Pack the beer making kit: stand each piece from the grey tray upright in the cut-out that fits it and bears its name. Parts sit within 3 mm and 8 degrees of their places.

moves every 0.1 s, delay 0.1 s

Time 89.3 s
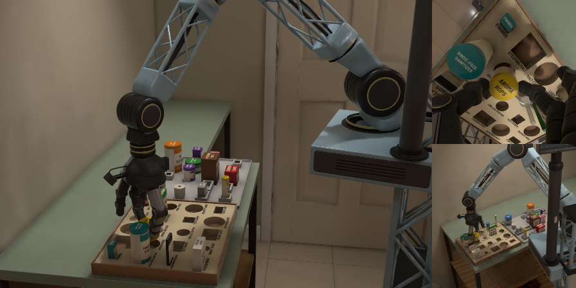C520 R456655539501600501442500582045t500464675i530594676m500532678r470597676e516505593

R500503501
hold
hold
hold
hold
hold
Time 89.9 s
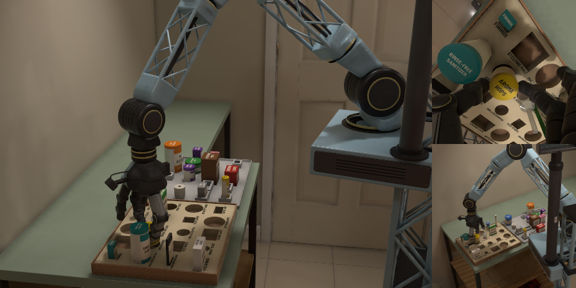C520 R456659540500600500442500582045t500464675i530594676m500532678r470597676e515506592

R500501500
R499502499
R499504499
R500505500
R501506501
R501506501
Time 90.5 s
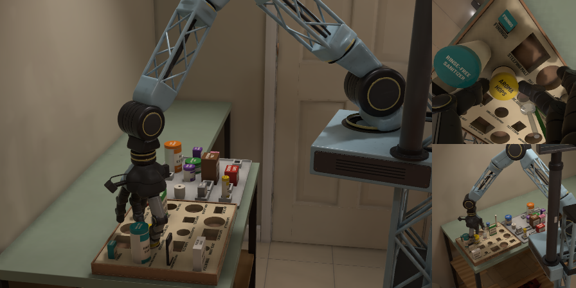C520 R455660539500600500442500582045t500464675i530594676m500532678r470597676e514507592

R500506500
R500506500
R500506500
R501506500
R500506500
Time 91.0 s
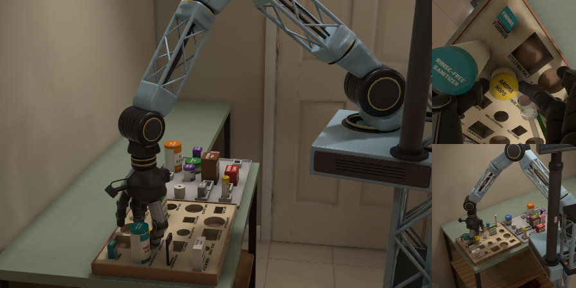C520 R455664540500600500442500582045t500464675i530594676m500532678r470597676e513508591

R500504500
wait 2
Rt500508499m500490498r500499500
R500501500t500503499m500496499
Rt500499500m500501500r500501500
R500501500r500501500
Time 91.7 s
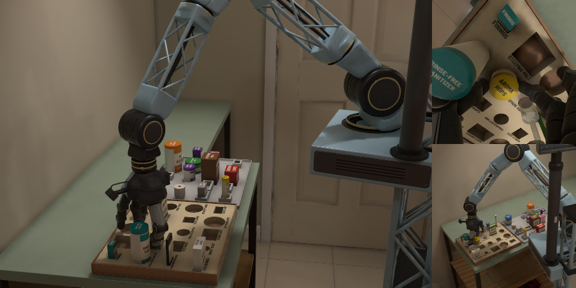C520 R455666540500600500442500582045t500464675i530594676m500533678r470596676e512509590

R500501500t500499500
Rt500499500m500501500
Rt500497500i500504498m500503500r500503498
R501497500t500493500i500510495m500507500r500509495
R501490500t500490500i500515492m500509500r500515491
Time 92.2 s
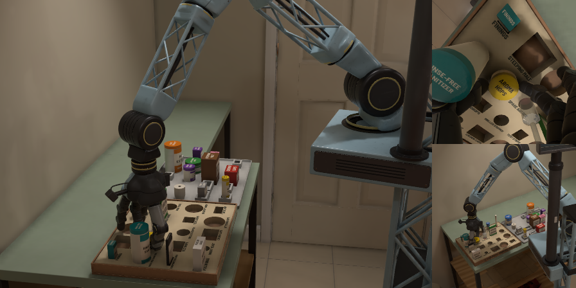C520 R455666539500600500442500582050t500462675i530594676m500535678r470598676e512510590

R500480501t500493500i500520488r500519487
R500462504500499500500r500515490e516481514
R500449510500497500500i500511493r500512491e523474521
R501446526500493500500i500507495r500507494e526471530
R502454542500488499500i500507495r500504496
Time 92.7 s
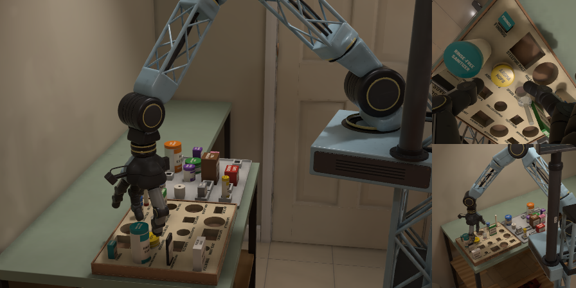C520 R455653541500600500441500581066t500454675i530617663m500544678r470620661e518502595

R503468556500484499500i500505496r500502498
R503481564500482499500r500505496
R503493567500481499500
R502500568500481499500i500502498r500503497e511496544
R502503568500481499500e510498544
